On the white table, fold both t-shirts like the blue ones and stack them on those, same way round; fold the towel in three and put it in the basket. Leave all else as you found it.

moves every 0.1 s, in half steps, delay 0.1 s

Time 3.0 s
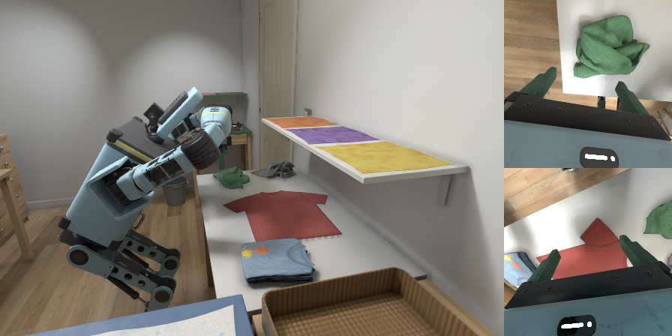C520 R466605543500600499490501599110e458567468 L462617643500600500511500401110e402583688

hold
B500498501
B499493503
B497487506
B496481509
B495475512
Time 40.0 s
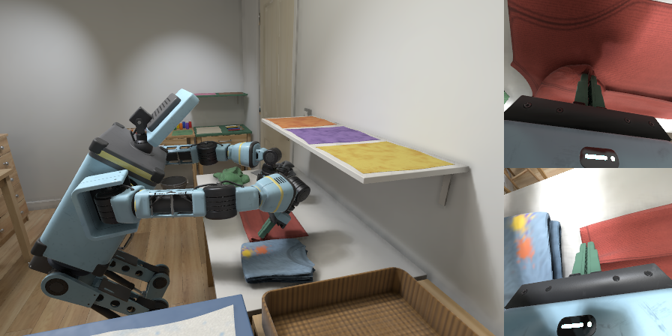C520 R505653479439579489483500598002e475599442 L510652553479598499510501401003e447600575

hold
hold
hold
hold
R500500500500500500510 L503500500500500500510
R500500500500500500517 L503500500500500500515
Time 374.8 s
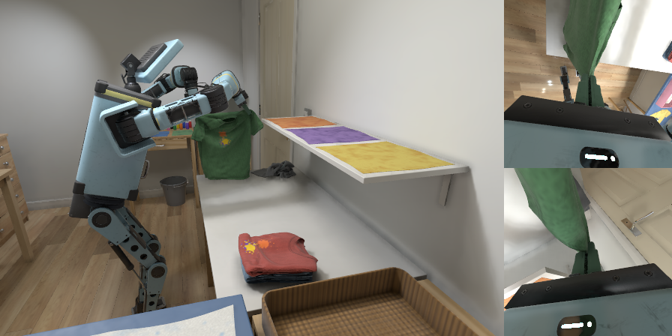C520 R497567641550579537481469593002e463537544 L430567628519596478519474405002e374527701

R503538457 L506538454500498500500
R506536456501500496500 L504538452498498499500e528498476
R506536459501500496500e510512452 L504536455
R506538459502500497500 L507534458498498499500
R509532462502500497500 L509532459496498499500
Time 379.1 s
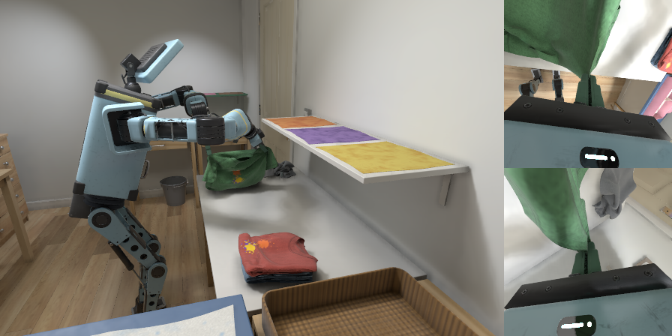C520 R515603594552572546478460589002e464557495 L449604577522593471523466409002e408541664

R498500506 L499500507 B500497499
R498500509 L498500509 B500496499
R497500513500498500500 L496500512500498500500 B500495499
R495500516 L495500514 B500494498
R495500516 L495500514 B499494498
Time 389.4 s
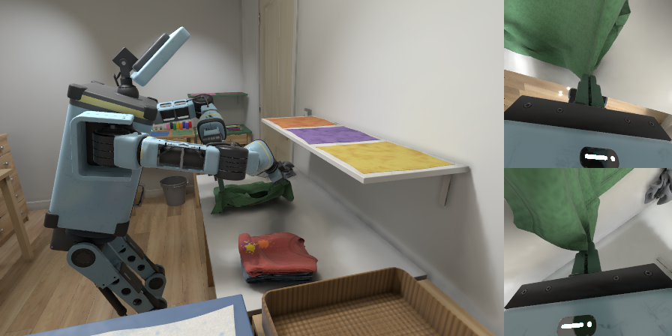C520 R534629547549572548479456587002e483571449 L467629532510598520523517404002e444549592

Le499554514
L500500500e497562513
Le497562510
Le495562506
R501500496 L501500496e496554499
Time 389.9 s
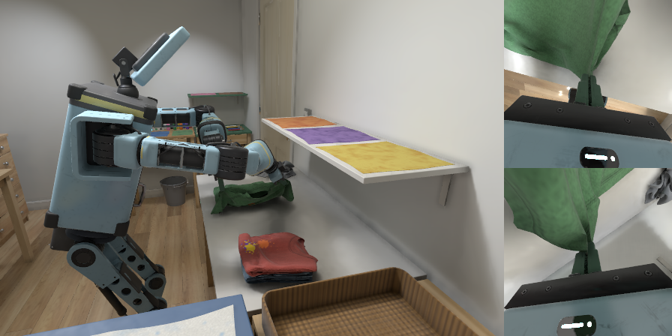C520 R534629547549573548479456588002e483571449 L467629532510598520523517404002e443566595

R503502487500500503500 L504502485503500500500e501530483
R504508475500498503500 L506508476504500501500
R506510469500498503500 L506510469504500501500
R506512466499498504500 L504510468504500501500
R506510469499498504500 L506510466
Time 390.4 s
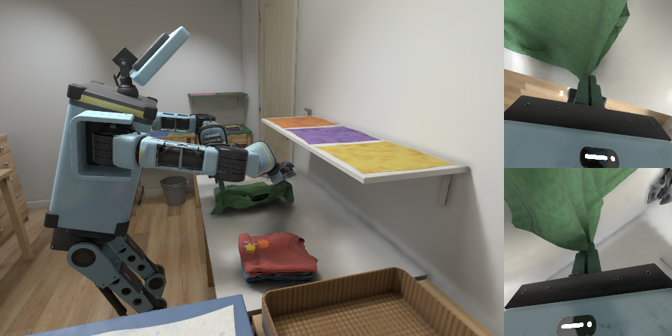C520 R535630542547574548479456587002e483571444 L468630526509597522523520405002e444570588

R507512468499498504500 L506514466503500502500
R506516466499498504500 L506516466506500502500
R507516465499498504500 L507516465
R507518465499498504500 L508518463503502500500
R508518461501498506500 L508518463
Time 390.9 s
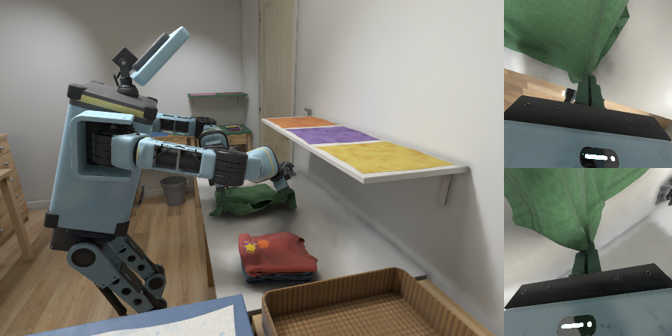C520 R537634533543576548480456588002e482572437 L470634517508596526522524405002e446573575

R509520459501496506500 L508520461502500501500
R509522462501496506500 L508522461
R506526469501496506500 L506524469503500500500
R504526478501496506500 L506526479503500500500
R502528491502498507500 L503530490
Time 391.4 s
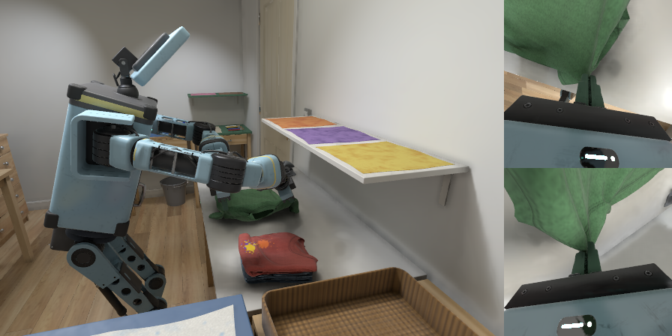C520 R539641523537578550479455587002e481574432 L472640507507596528522526406002e445577564

R501530498504500505500 L498532499503500500500e499508489
R500534503505498504500 L498532503
R500534503 L500532503503500500500
R498530506503498502500 L500532503
R496528505503500502500 L498528503502500501500e491524495
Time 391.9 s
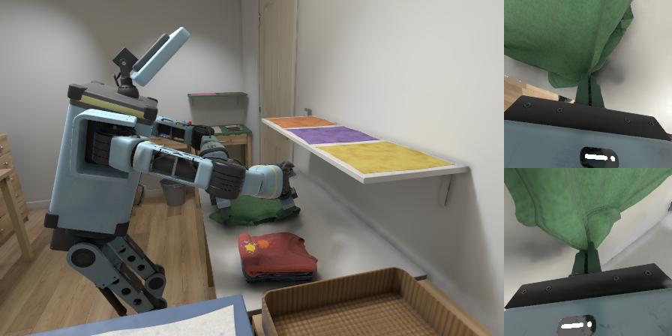C520 R539649523533578553480451585002e480580434 L472649507507595531522528407002e444580562

R500516503 L498516503502500501500e494518498
hold
hold
hold
hold
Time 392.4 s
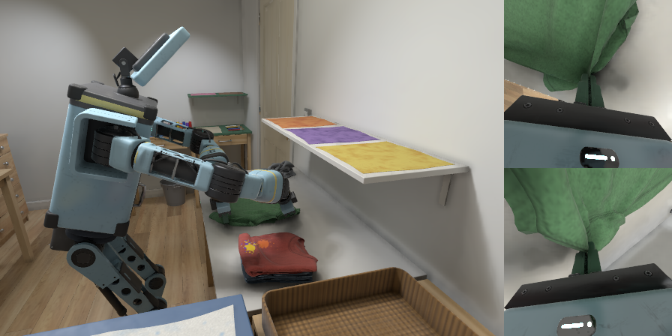C520 R539652523533578554480450584002e480581435 L472652507507595531522529407002e443583561

R500500500502500501510 L500500500500500500506
R500500500502500501506
R500502500500500500509 L500502500500500500510
hold
R500502500500498500507 L500502500500500500507
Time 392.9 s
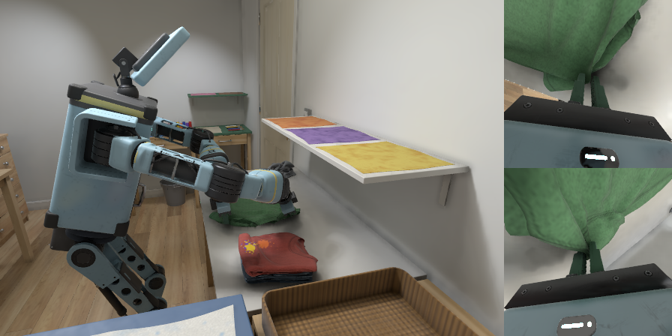C520 R539652523532578554481450584015e480581435 L472652507507595531522529407015e443583561

hold
R500502500 L500502500
hold
hold
hold
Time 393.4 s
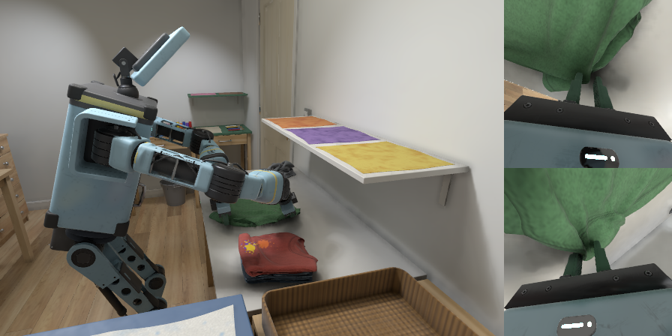C520 R539653523532578554480450584022e479581435 L472653507507595531522529407022e443583561

R494484488500502500504 L499480492500500500504
R487468477500502500508 L497462485500500500508
R485458473 L495452484
R482460478498502499500 L497452488500502500500
R481458485497504500500e499468472 L501452496499508502500
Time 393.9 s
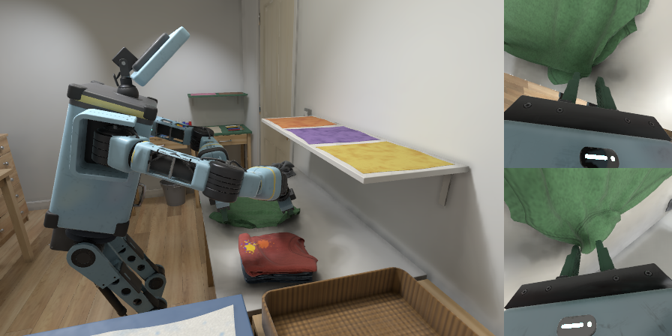C520 R536645518533578553481450585030e479576426 L471643504507595531521529407030e444579560

R479460488499506502500e498470476 L503450502497516500500
R480458490499508502500 L503450510496518499500
R480458490497510500500 L503450512494518501500
R477460490496510502500 L504450518494520501500
R479458491497510500500 L504450524496520499500
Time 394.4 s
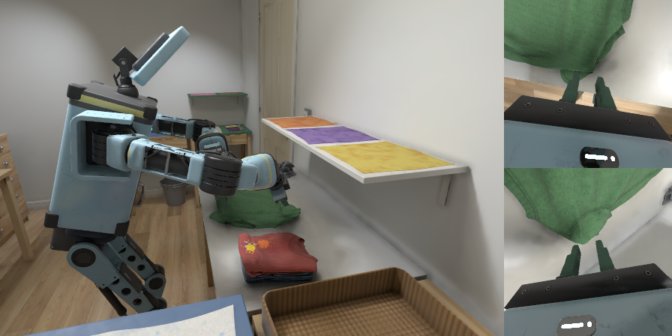C520 R530633515537579549488452587030e478569420 L472629507512596525505525403030e446571568

R478458493499510502500 L506450532496518499500
R478458493499508502500 L506452538494518501500e501468554
R478460493496508502500 L509452545494520501500
R479462494496510502500 L509456550494520501500
R479466494499510502500 L508460555494518501500
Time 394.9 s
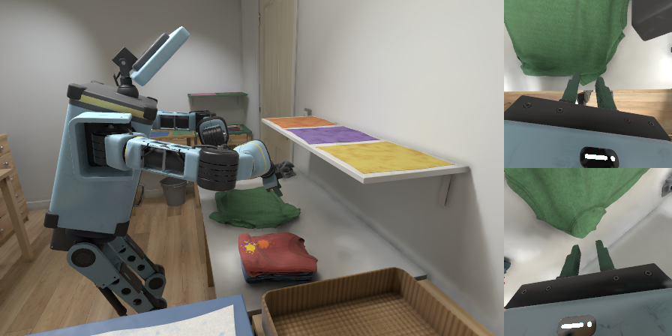C520 R524622513540581543497454589030e477564417 L474616518516597517487519403030e446564583

R481468495499508502500 L507462559497516500500
R481470495497508500500 L509464560497516500500
R482474497497508500500 L512468563496516499500
R484476498497506500500 L511472564496514499500
R486480499499506502500 L509476560497512500500
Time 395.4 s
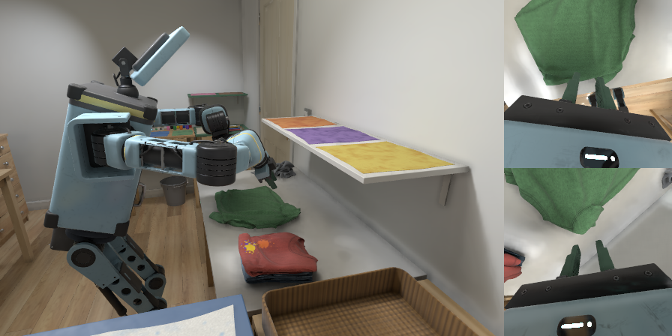C520 R519614512543582538504456590030e477560415 L477607535519598510472515405030e440560602

R491490498 L505486536499508502500
hold
hold
hold
hold
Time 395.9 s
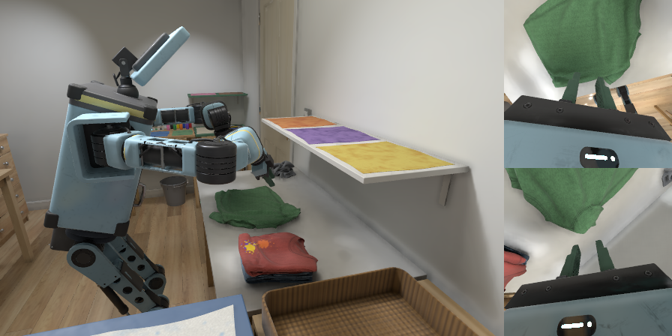C520 R518612511543582538506456589030e477560415 L477605539518598509468515406030e438559606

B500503500
B501508500
L500500503 B501513500
B502518499
B502522499
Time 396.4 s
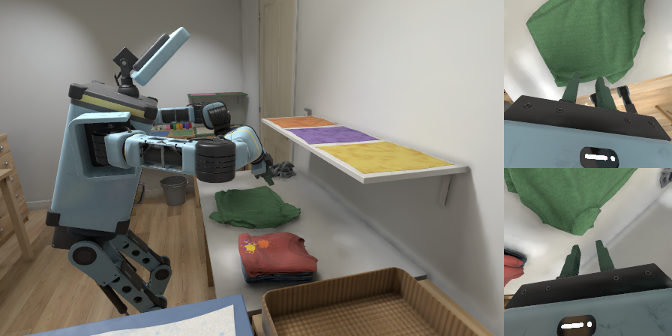C520 R517612516543582538506456589030e476560420 L476605544518598509468515406030e438559611

B503527499
B503530499
B503532499
B503534499
B504536499
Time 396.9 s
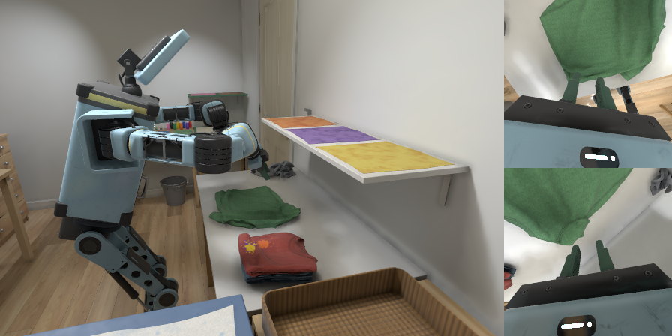C520 R514612532544582538506456589030e472560436 L473605561518598509468515406030e435559627

B504536499
B504535499
B503533499
B503532499
B503529499
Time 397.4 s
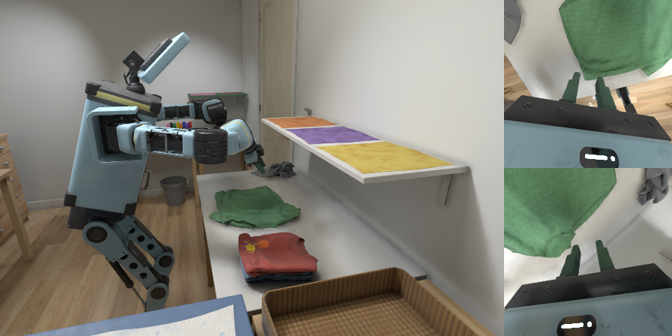C520 R510612551544582537506456589030e468560455 L470605579519598509468515406030e431559646

B503525499
B502521499
B501516500
B501511500
B501506500
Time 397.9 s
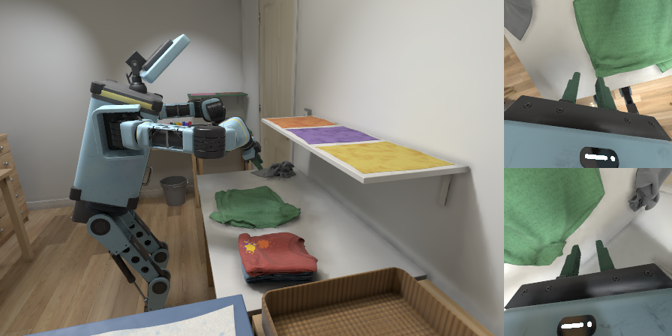C520 R508612561544582537507456589030e466560465 L468605590519598509468515407030e430559657

R501500498
hold
hold
hold
hold
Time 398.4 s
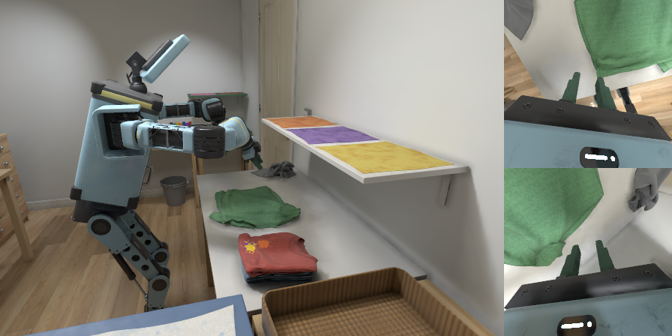C520 R508612561544582537507456589030e466560466 L468605590519598509467515407030e430559657

hold
hold
R503506510502508504500 L499508502497508500500
R505512519505516506500 L495518504496516499500
R506516525507520508500 L494524508494518498500
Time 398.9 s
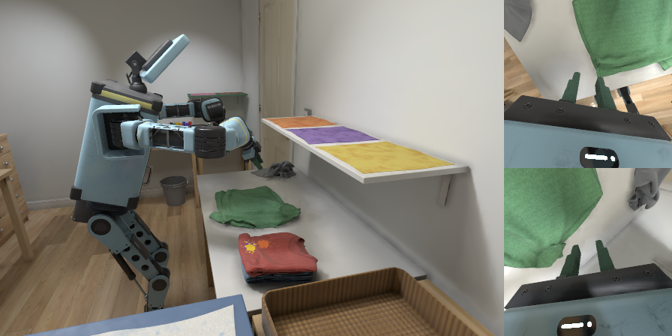C520 R509614563544582536513454588030e467561468 L467607590519598506462513408030e429560659

R507518523507522508500 L494524508493520499500
R508518526507522511500 L494526505493522499500
R506518528507524511500 L494528505493524499500
R506520528507526511500 L492528507493524499500
R508520529507526511500 L492528507493524499500
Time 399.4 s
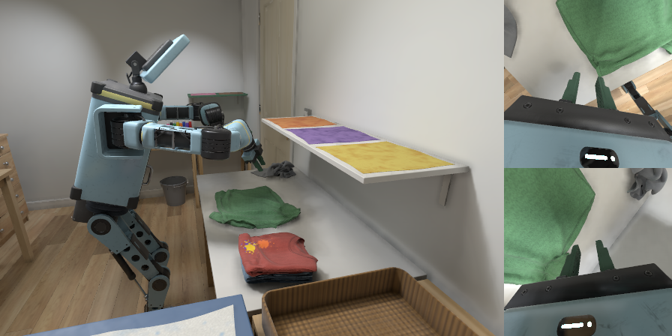C520 R510619571544584532537451579030e470565478 L465614592520598495444508418030e424566666

R508520532510526510500 L492530507493526499500
R508520532510526510500 L491530508492526501500
R508520532507526511500 L491530508490526500500
R508520532509526512500 L491530508491526498500
R508522532509528512500 L489530507491526498500
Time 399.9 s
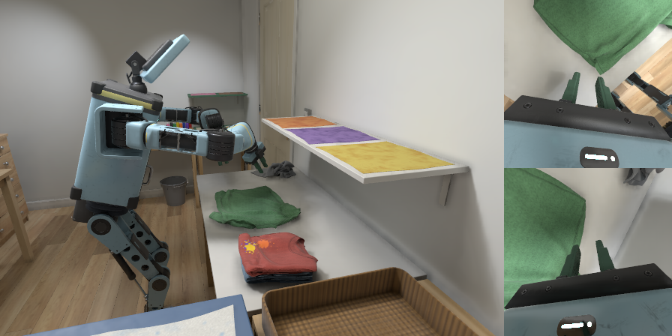C520 R513624580542586528560451563030e472570489 L463622594518597483425502434030e418573673

R510522530509528512500 L491530505491526498500
R507520531507526511500 L492530507493524499500
R507518531508526509500 L491528508493524499500
R507518531508526509500 L489528507493524499500
R506520528507524511500 L492526507493522499500e483510515
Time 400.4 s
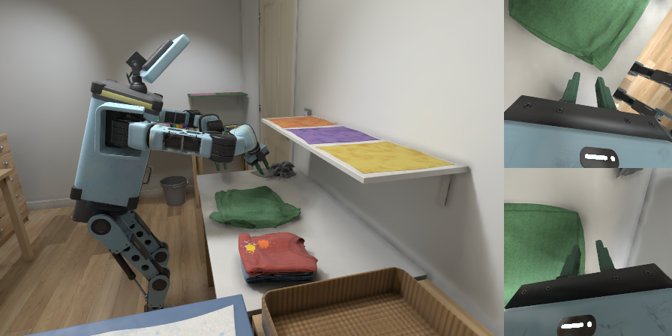C520 R515630588540589524579454541030e472574501 L461630596514595472411499454030e412578678

R508518526508522509500 L492526507493522499500e486508512
R508518526508522509500 L492524507493522499500
R506516525507520508500 L492522507493520499500
R504514521505518506500 L494518505494516501500
R503506512 L496512502497510500500
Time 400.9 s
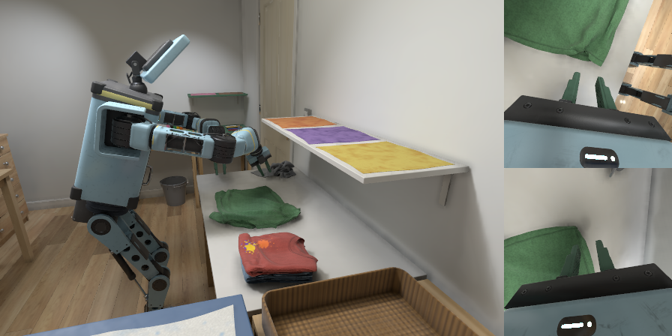C520 R516635595536591522589459521030e471577510 L459637598507593464404497472030e409581680

R502502504502504501500
hold
hold
R486508502503498510500 L505506496510500500494
R472518504504498521500 L509512492522500502485
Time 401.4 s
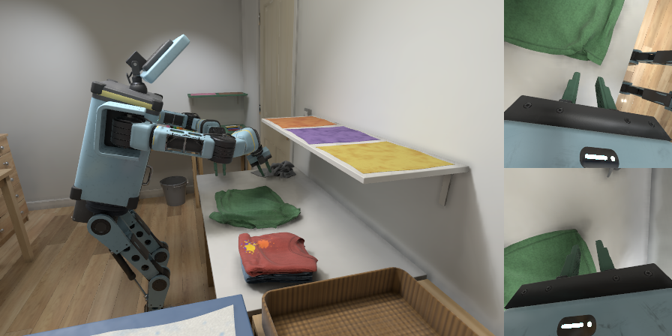C520 R515635596534591523590462519030e470578511 L459638598507594466404497473024e410581679

R466526504506498528500 L513518487528502504500
R465530506507498531500 L513524487530502503493
R465534506507498531500 L510530487530502503500
R469534507507498531500 L507534488530502503494
R474534508506500528500 L505536486529502502500
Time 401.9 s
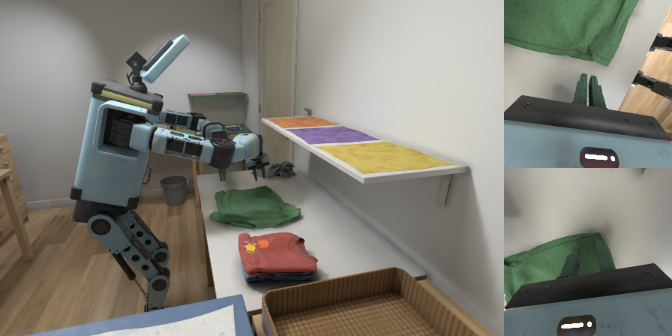C520 R506644597507596528597488519030e468584512 L462645594503600493403501475000e422580665

R479534507504500524500 L504534485524500501500
R486532505502498514500 L502536484514500501500
R491530505 L501536486
R496518502500500500500 L501522493e503506490
L500508497
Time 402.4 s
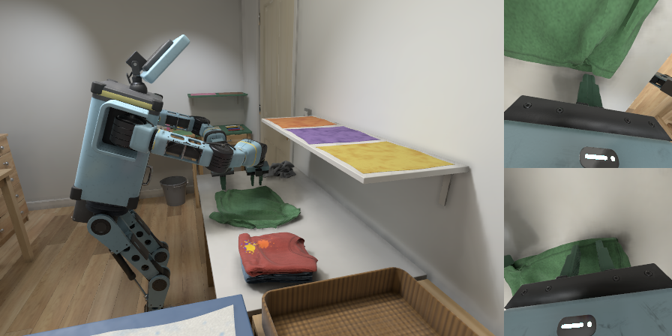C520 R503652598495595530598499520030e466588516 L462654591502600505403503476000e426583655

R500500500
hold
hold
R500504500 L501502498
R500508500 L502504497
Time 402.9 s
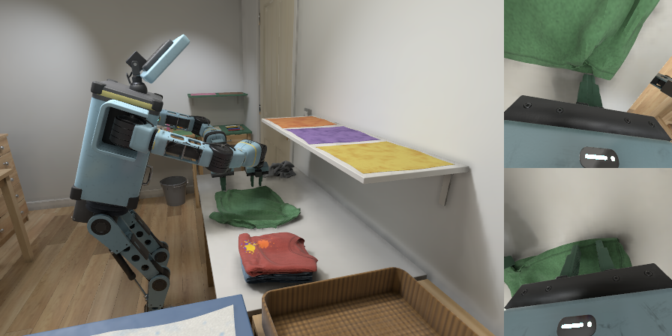C520 R503652598496595530598498520030e466588516 L462654591502600505403503476000e426583655

R500512500 L502506497
R502512501500502500500 L502506497
R502512501 L502504497
R500510500 L502504497499502502500
R500506500501500498497
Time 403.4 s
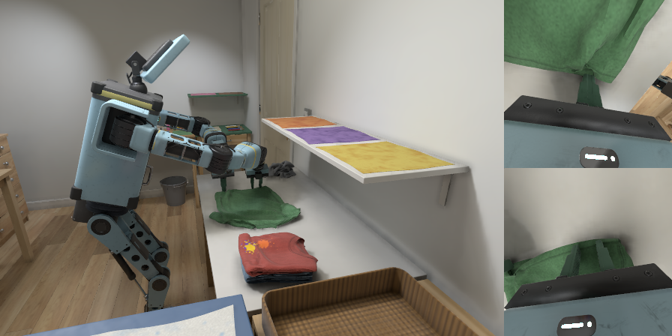C520 R503655598496595530598498519030e465590517 L463656590502600505403503476000e427584654

L501500498500500500500
hold
L500500500
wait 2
R500500500500500500503 L500502500
L500508500
L500510500
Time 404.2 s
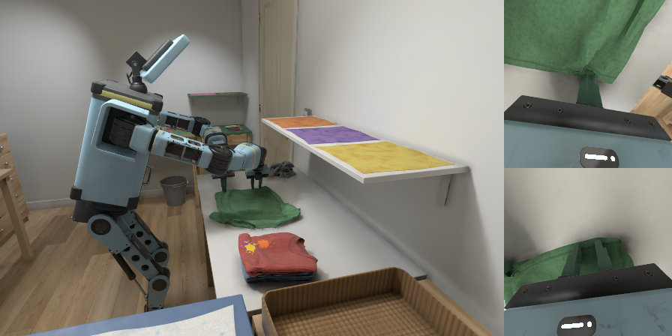C520 R503656598496595531598498519030e465590516 L463656590502600505403503476000e427584654

R500500500500500500497 L500510500
L500512500
L499514502
hold
L499512502
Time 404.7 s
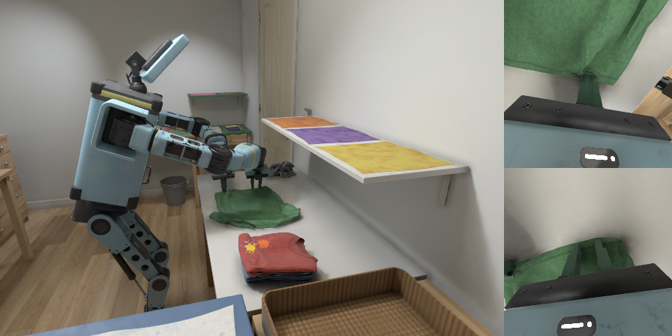C520 R502655598496595531598498519027e465590516 L463657590502600504403503476000e426585654

hold
R502500501500500500503 L500510500
hold
hold
R501500498500500500497
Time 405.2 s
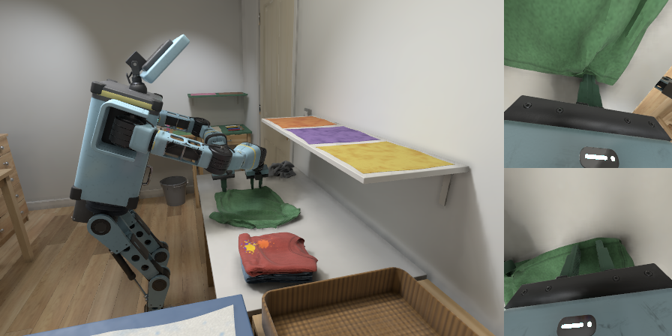C520 R503656599496595531598498519030e465590516 L463657590502600504403503476000e427585654

hold
R500500500
hold
hold
R503500500500500500497
R503500500502500501496
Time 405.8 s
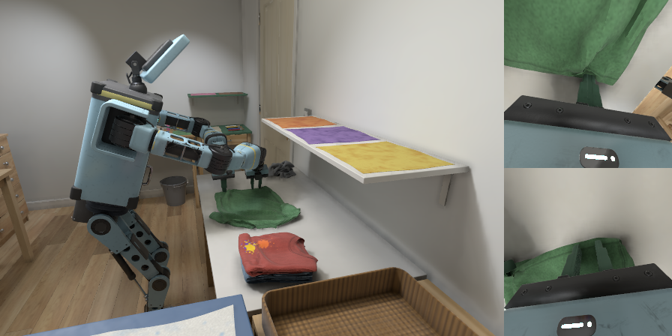C520 R503656598496595531598498519024e465590516 L463657590502600504403503476000e427585654

hold
R500500500499500502503
R500500500500500500497
R502500501500500500500
R501502498
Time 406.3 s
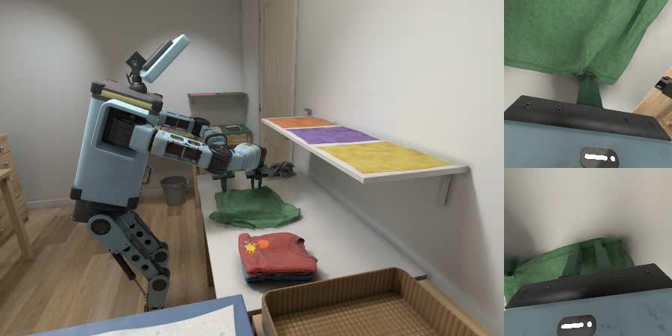C520 R503656598496595531598498519020e465590516 L463657589502600504403503476000e427585654

hold
R500502500500500500497 L499510502
hold
R502500501500500500496
hold
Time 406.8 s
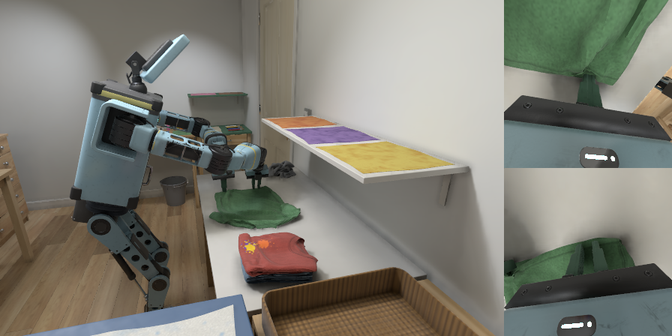C520 R503656598496595531598498519013e465590516 L463657589502600504403503476000e427585654

hold
hold
R500500500500500500497
hold
L499512502
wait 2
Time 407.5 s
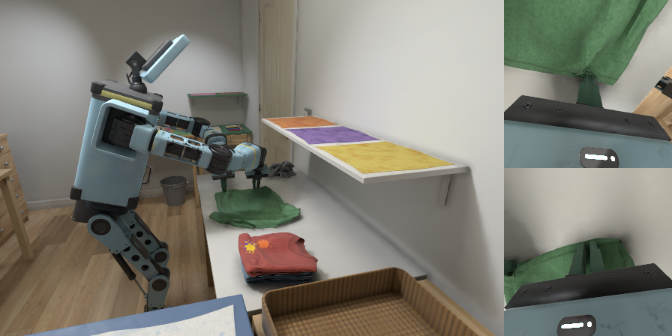C520 R502655599496595531598498519009e465590516 L463657589502600504403503476000e426585654

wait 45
R501502498500500500495
R501502498500500500495
hold
R502500501
hold
hold
hold
hold
hold
hold
hold
hold
hold
hold
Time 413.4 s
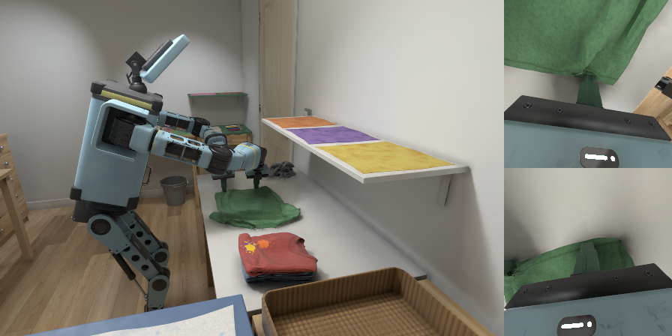C520 R503655598496595531598498519000e465590516 L463657589502600504403503476000e426585654

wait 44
R502488501
R503476500
R504468501
R504466501
R504466501
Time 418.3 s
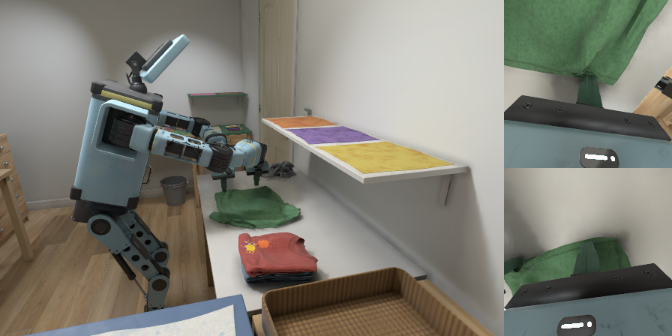C520 R503649599496595531598498519000e467587515 L463657589502600504403503476000e426585654

R504472498
R503484500
hold
hold
hold
hold
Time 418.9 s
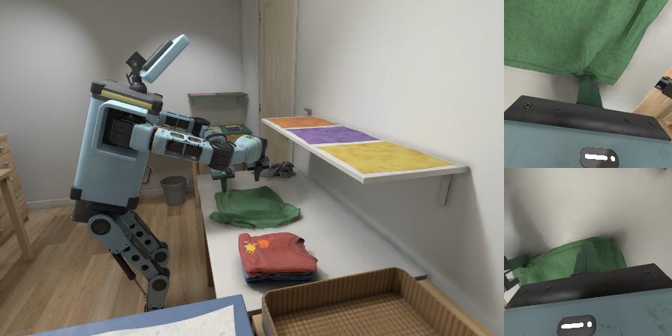C520 R504645599496595531598498519000e468585515 L463657589502600504403503476000e426585654

hold
hold
hold
R503502500
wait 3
R499510502499498502513
R496520502497498500526
R494526501
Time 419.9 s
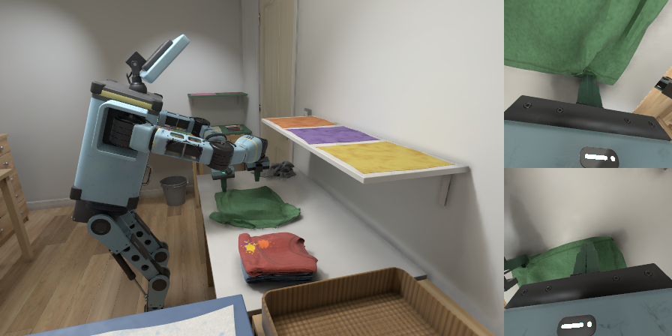C520 R503646599495595530598499519013e467586516 L463657589502600504403503476000e426585654

R494526501
R497528500
R497528500
R497526500
R500522500
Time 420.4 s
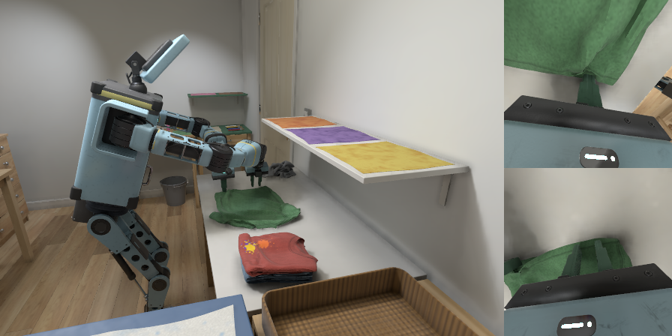C520 R502654599495595530598499520026e466589517 L463657589502600504403503476000e426585654

R503514500
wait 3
R500502500
hold
R502504501
R502504501
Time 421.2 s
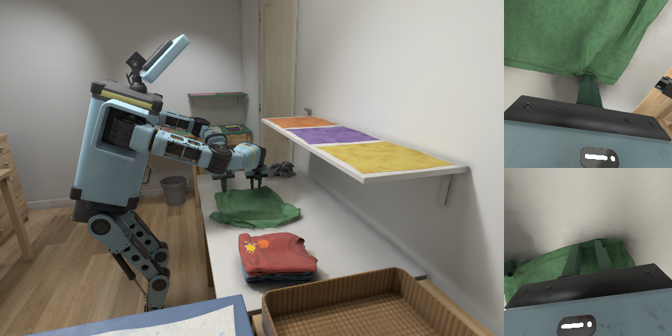C520 R502656599495595530598499520026e465590518 L463657589502600504403503476000e426585654

R499504502500500500496
R500506500
R502506501
hold
hold
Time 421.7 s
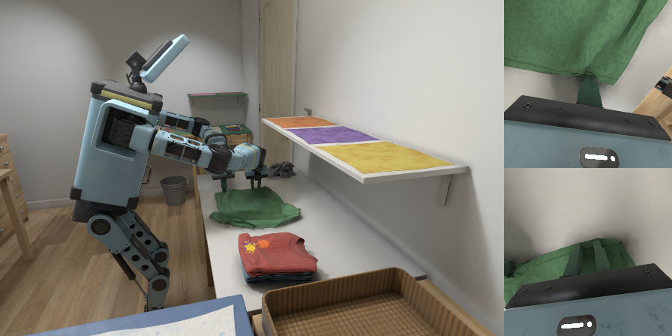C520 R502657599496595530598499519022e465590518 L463657589502600504403503476000e426585654

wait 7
R501504498
hold
R502504501
hold
hold
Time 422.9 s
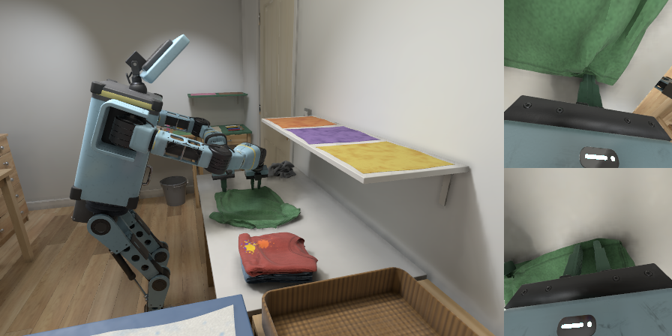C520 R502657599496595530598498519022e465590518 L463657589502600504403503476000e426585654

hold
hold
hold
hold
R500506500
hold
hold
R502504501
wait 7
R500506500
hold
hold
R500504500
hold
hold
hold
hold
R502506501
hold
R500504500
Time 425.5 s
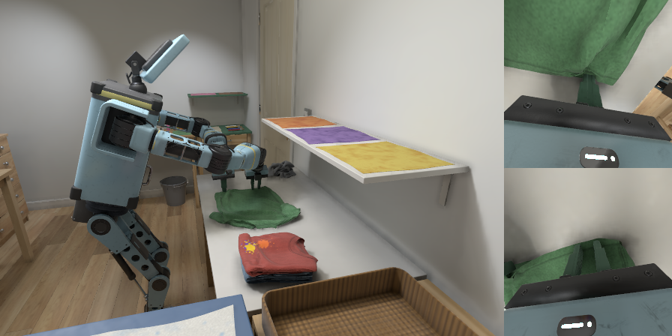C520 R502657599496595530598499519022e465590518 L463657589502600504403503476000e426585654

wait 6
R500506500
R500506500500500500495
hold
hold
hold
R503504500500500500496
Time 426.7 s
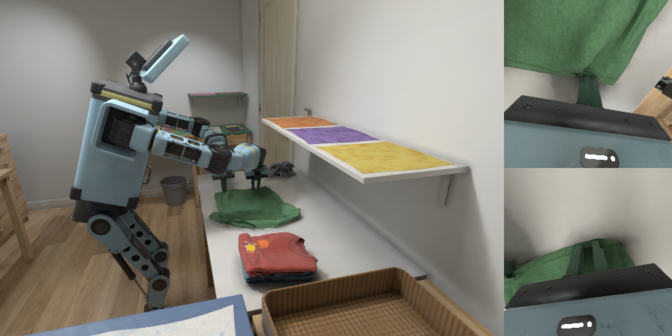C520 R502657599496595530598498519017e465590518 L463657589502600504403503476000e426585654

hold
hold
R500506500
R500506500500500500496
hold
